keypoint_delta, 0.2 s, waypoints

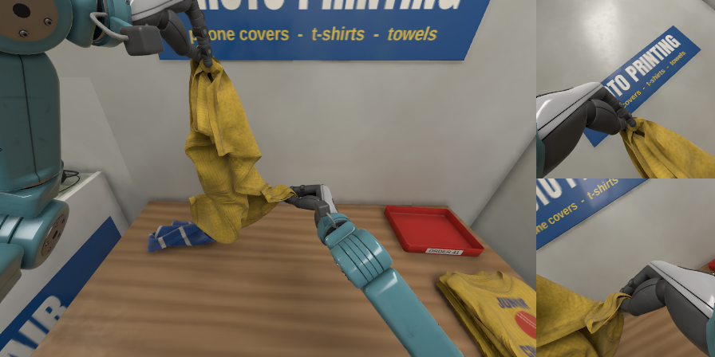R 49 313 413, -78 25 58, 58 -7 81, 0, tips 15 38 125, 22 49 125, 4 46 125. L -97 25 382, 25 69 68, -24 72 -65, 0, tips 6 -49 121, 20 -41 121, 4 -64 126. Base. Head 0 33. Camera 605, 0 55 84, 100 0 0

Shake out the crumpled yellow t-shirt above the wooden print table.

R521462506497510488494509489t505538479i496475486m502489493 L484519504497506493498507494t514472484i498513492m500513494 B500500500 E500501
